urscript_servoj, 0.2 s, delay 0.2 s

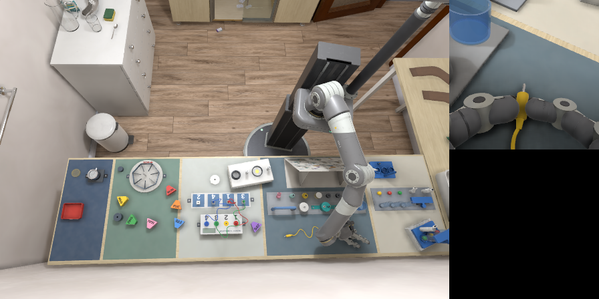R joints -29 91 -26 60 61 98 -101, 571 376 796, -36 76 -54, 84 51 17, 5, tips 0 -17 158, 30 113 167, 0 11 160, -30 116 164. Torso joints 899. Base. Camera 765 -396 2279, -33 -3 -94, -18 98 3
servoj([-0.5138, 1.5964, -0.4520, 1.0415, 1.0562, 1.7172, -1.7577])
rq_move(246)
set_thumb([0.000, -0.017, 0.158])
set_index([0.030, 0.113, 0.167])
set_middle([0.000, 0.011, 0.160])
set_ring([-0.030, 0.116, 0.164])
set_torso([0.899])
set_base([0.000, 0.000, 0.0000])

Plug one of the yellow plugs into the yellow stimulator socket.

servoj([-0.5224, 1.5232, -0.4473, 1.1162, 1.0285, 1.7286, -1.7702])
rq_move(255)
set_thumb([0.000, -0.009, 0.153])
set_index([0.030, 0.105, 0.172])
set_middle([0.000, -0.004, 0.152])
set_ring([-0.030, 0.103, 0.172])
set_base([0.000, 0.000, 0.0001])
